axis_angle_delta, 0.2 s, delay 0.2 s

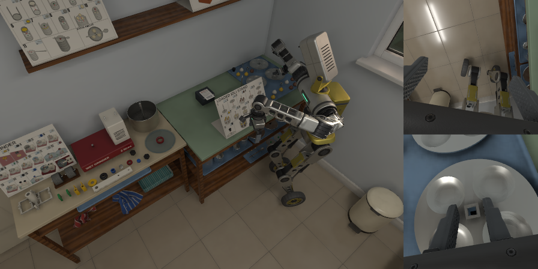R 5 -689 836, 32 -63 -71, -89 -46 0, 33. L 490 231 1166, 0 0 -100, 0 -100 0, 110. Base. Camera 839 1038 2154, -6 -64 -76, -99 12 -3

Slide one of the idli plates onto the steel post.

right position: -0.1 0.0 -0.1; rotation: 0.18 0.92 -0.34 0.1; gripper: 0.0
left position: 0.0 0.0 0.0
base: 0.0 0.0 0.0
